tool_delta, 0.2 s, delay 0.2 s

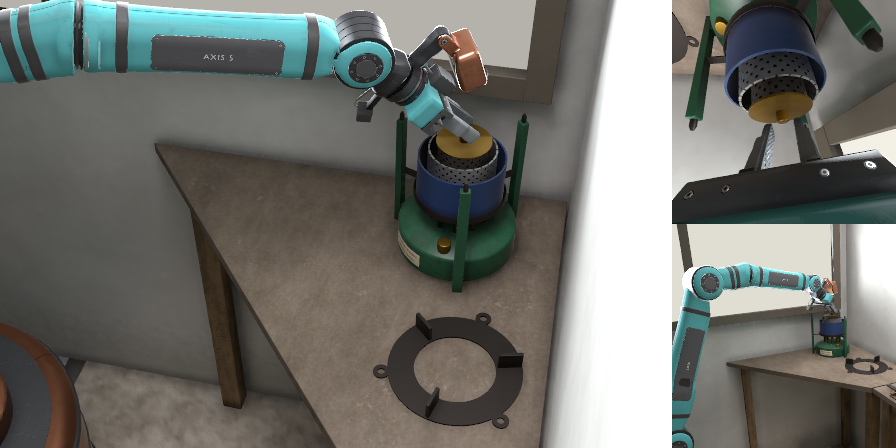R 173 941 1173, 70 70 11, -15 0 99, 28. Camera 1184, -2 70 72, 100 2 0

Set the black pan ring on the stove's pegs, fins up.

R478414488505499505504
